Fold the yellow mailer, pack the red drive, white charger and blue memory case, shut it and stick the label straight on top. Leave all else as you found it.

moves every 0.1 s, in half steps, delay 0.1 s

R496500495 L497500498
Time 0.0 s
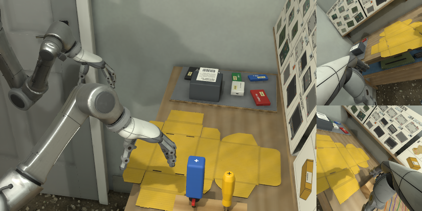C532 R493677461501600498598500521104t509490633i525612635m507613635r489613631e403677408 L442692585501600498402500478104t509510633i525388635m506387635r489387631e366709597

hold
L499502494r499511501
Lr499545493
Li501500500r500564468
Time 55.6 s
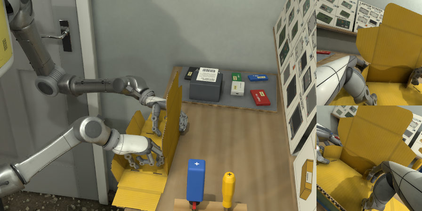C532 R491715504526595517597474497053t513516634i526585635m507586635r490543571e380698446 L510716549515561422404528503063t513487631i525408635m507407635r489457571e394699607

R480496419508484524500i499502500
R486494418506492516500
R483492421503500507500
R461492430502510494500 Li499508501r501499500
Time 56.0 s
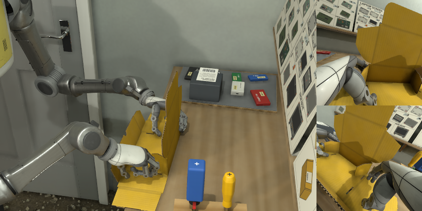C532 R485713489511597523599487504054t513515634i525586635m507586635r490543571e380693430 L509716549515561422404528503063t513486631i526407635m507407635r489457571e393699607

R435492439501516481500
R415500462496518473500
R409510489491518470500
R406518511488518468500e366534605
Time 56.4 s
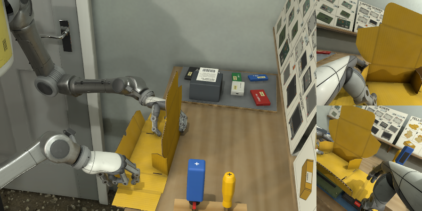C532 R471711479527594520596473494054t513515634i525586635m507586635r490543571e360695426 L509716549515561422404528503063t513486631i526406636m507407635r490456571e393700607

R406524521486516467500 Lr499501500
R425532536490512472500
R451542551495508479500e424512634
R475542551496504488500e465510605
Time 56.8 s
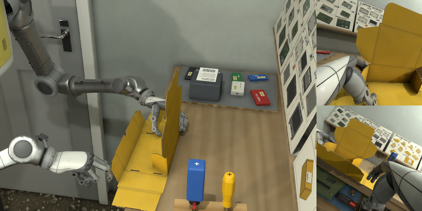C532 R454714484548587509587453487055t513515634i525586635m507586635r490543571e330697444 L509716549515560422404528503063t513486631i526406636m507406635r489456571e394699607

R491534538499500494500e490510583
R499522519e503510560
Re510508543
hold
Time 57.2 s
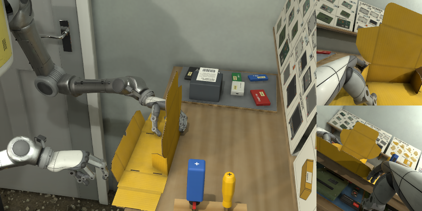C532 R452718491552585508585449487054t513515634i525586635m507586635r490543571e323697455 L509716549515560422404528503063t513486631i526406636m507407635r489457571e394699606

hold
R509508497500500500500
R518506495
R531502494501498503500 Li499508499
R542498492501498506500
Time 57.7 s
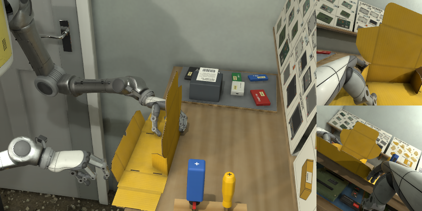C532 R453718491552585508585449487054t513515634i525586635m507586635r490543571e324698455 L509716549515560422404528503063t513486631i526406636m507407635r489457571e394699606

R552494491502498508500
R555492494500496510500e594520496
R555492504500496514500
R551494513500496514500i501501500 Lr501500500
